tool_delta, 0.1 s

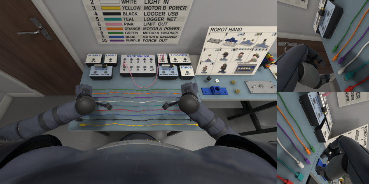R 286 570 271, 57 82 6, -5 -5 100, 10, tips 15 29 124, 15 65 125, 6 43 74, -10 40 66, -21 39 60. L -302 572 259, -57 82 2, 2 4 -100, 10, tips 15 -29 124, 15 -65 125, 7 -43 74, -10 -41 66, -21 -39 59. Base. Head 0 63. Camera 667, 0 89 45, 100 0 0

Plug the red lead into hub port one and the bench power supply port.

R500468513500486498501t500500500i500500500m500500500r500500499l500500500 L490526520500486501500t500500500i500500500m500500500r500500500l501500499 B500500500
